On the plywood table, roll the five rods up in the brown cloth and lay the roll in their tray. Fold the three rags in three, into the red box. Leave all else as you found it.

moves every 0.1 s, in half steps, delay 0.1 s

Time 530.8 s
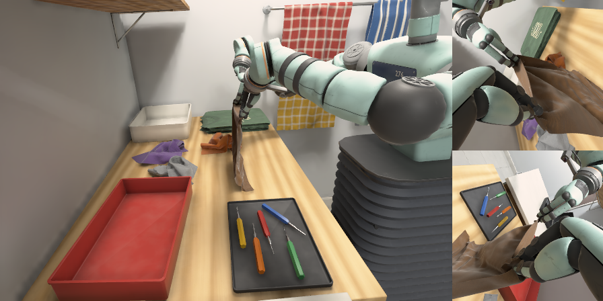C526 R509554465468593482514485402000t512533605i518541605m504540605e562559534 L510554427465593510504512401000t511457603i519461604m506457605e564528340

R458438498498500520500e474474470 L458438498498500520500
R455440498498502520500e474478467 L455440498500500522500
R451446497497502522500 L451448497498500523500
R448454498497500525500 L448452498497498525500
R458464498497500522500 L458464498497498522500
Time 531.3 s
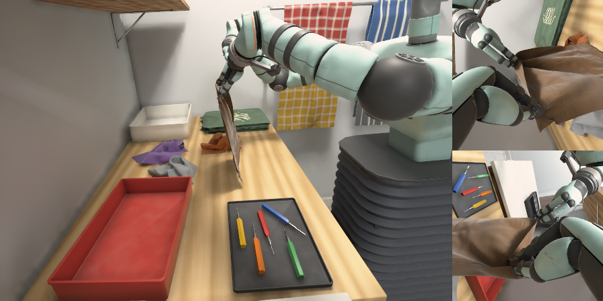C526 R495538465450584480516486402000t512533605i518541605m504540605e555551526 L497538426448585508501510401000t511457603i519461604m506457605e561521345

R472474498499502516500 L472474498499500516500
R488486499 L488484499
hold
R503496499499500502500
L503498499
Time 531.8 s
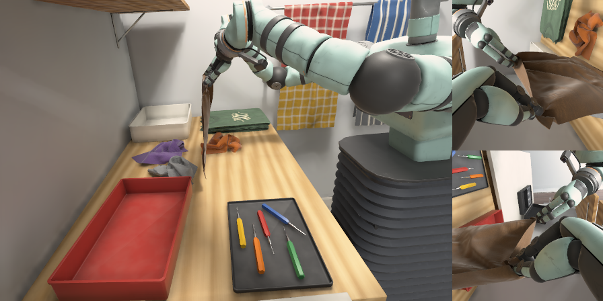C526 R487532465441578479518487402000t512533605i518541605m504540605e553548523 L489532426439579507500509400000t511457603i519461604m506457605e560520348

hold
hold
hold
hold
hold
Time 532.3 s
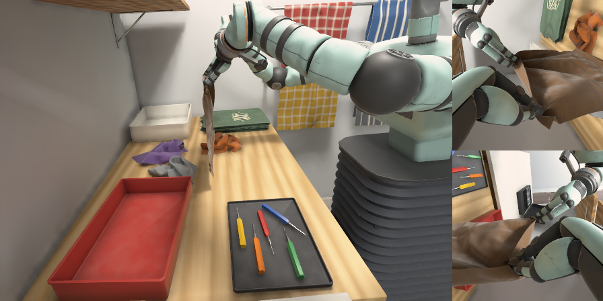C526 R487532464441578478518486403000t512533605i518541605m504540605e553549523 L489532426439579507500509400000t511457603i519461604m506457605e560520348

hold
hold
hold
hold
hold
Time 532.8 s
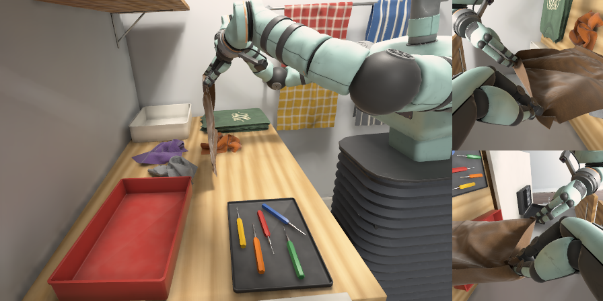C526 R487532465441578478518486403000t512533605i518541605m504540605e553549523 L489532426439579507500509400000t511457603i519461604m506457605e560520348

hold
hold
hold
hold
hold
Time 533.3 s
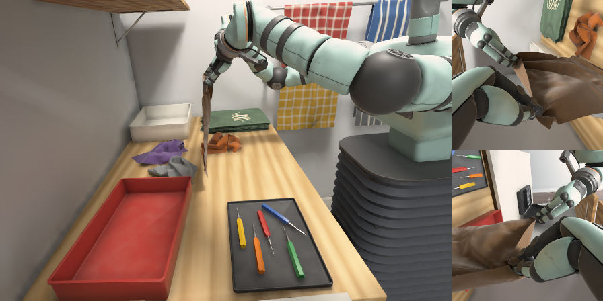C526 R487532465441578478518486403000t512533605i518541605m504540605e553549523 L489532426439579507500509400000t511457603i519461604m506457605e560520348

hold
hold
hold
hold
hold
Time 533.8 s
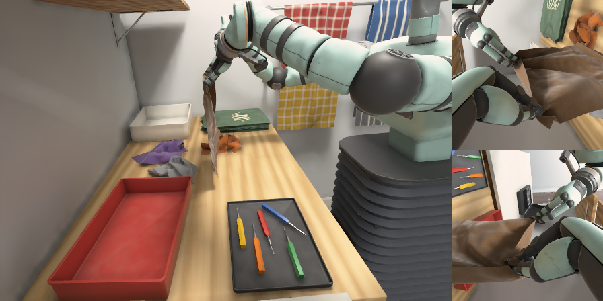C526 R487532465441578478518486403000t512533605i518541605m504540605e553549523 L489532426439579507500509400000t511457603i519461604m506457605e560520348

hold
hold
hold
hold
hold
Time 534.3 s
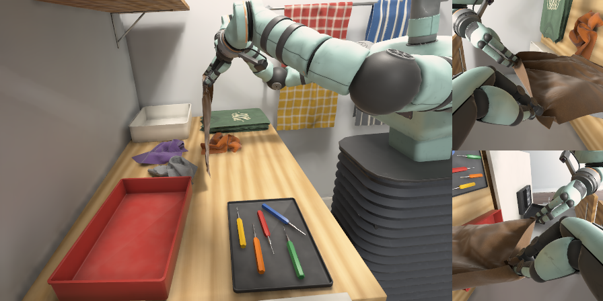C526 R487532465441578478518486403000t512533605i518541605m504540605e553549523 L489532426439579507500509400000t511457603i519461604m506457605e560520348

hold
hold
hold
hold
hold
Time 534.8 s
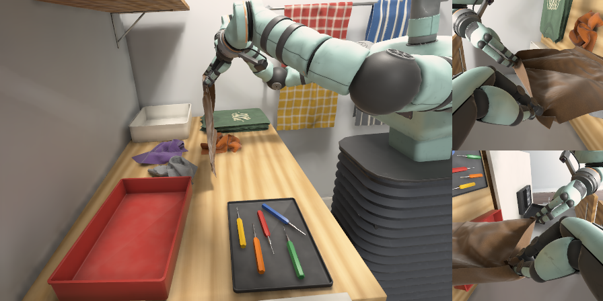C526 R487532465441578478518486403000t512533605i518541605m504540605e553549523 L489532426439579507500509400000t511457603i519461604m506457605e560520348

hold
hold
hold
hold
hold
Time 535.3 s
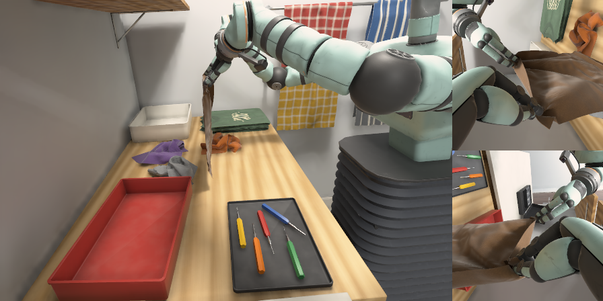C526 R487532465441578478518486403000t512533605i518541605m504540605e553549523 L489532426439579507500509400000t511457603i519461604m506457605e560520348

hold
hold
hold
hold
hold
